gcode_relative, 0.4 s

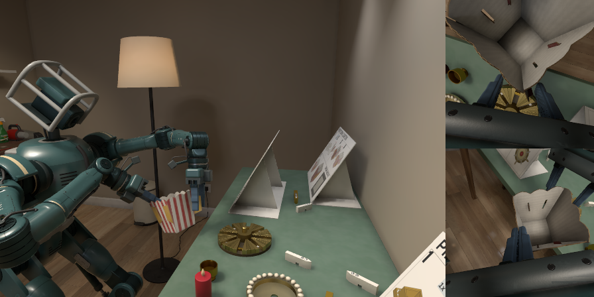R 433 -28 911, 62 46 -63, 78 -42 46, 1. L 573 -13 907, 6 -22 -97, -3 98 -22, 56. Base. Camera 869 -835 1291, -24 94 -22, 97 25 -1

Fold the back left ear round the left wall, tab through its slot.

T1 G91 G1 X0.0 Y0.0 Z0.0 A0.0 B0.0 C0.0 S0.0
T2 G91 G1 X2.4 Y8.2 Z0.0 A-0.1 B0.5 C0.7 S56.0
